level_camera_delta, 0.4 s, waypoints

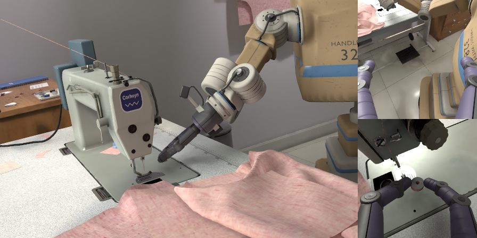R -79 313 884, -84 53 -12, -2 18 98, 17, tips 0 -17 146, 0 17 147. L 576 97 1023, -86 50 11, 10 -4 99, 126, tips 0 75 146, 0 -74 147. Camera 344, -4 26 97, 99 15 0

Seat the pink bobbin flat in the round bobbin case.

R504503432512512500484t500508497i500488496 L500500500500500500500
